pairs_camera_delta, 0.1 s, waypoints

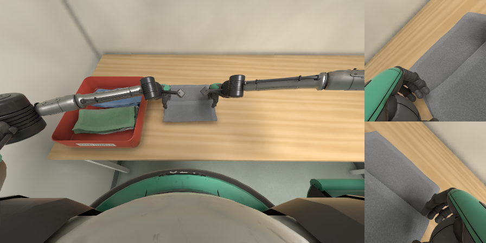R 153 -106 629, 0 51 86, -13 -85 50, 45, tips 15 17 125, 21 76 125, 4 77 125, -13 77 121, -27 79 109. L -78 -100 624, 0 50 87, -14 86 -49, 44, tips 15 -17 124, 21 -76 125, 4 -76 126, -12 -77 122, -28 -78 110. Base. Head 0 57. Camera 1354, 0 -49 -87

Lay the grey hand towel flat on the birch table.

R: position x=+0 y=-1 z=-1 rotation rx=+0.9 ry=+0.2 rz=+0.0 grip=-1 thumb thumb_x=+0 thumb_y=+0 thumb_z=+0 index index_x=+0 index_y=+0 index_z=+0 middle middle_x=+0 middle_y=-1 middle_z=+0 ring ring_x=+0 ring_y=+0 ring_z=+0 little little_x=+0 little_y=+0 little_z=+0 | L: position x=+0 y=-1 z=-1 rotation rx=+1.0 ry=+0.0 rz=+0.0 grip=+1 thumb thumb_x=+0 thumb_y=+0 thumb_z=+0 index index_x=+0 index_y=-1 index_z=+0 middle middle_x=+0 middle_y=+0 middle_z=+0 ring ring_x=+0 ring_y=+0 ring_z=+0 little little_x=+0 little_y=+0 little_z=+0 | base forward=+0 left=+0 turn_left=+0.0 | head pan=+0.9 tilt=-0.1
